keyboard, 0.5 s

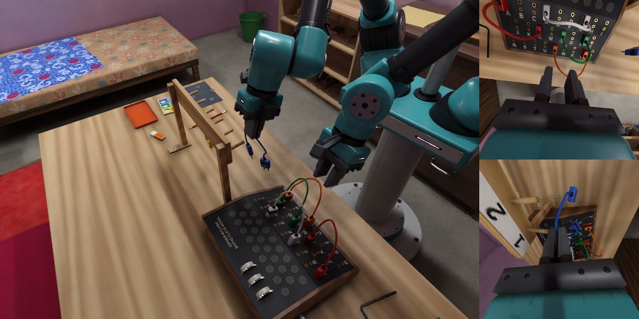R 7 460 557, -22 97 -13, 84 26 48, 3. L 169 500 437, -29 94 -16, -50 0 87, 24. Camera 689, -4 71 71, 100 5 0

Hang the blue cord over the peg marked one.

R> a36 f6 s20 x3
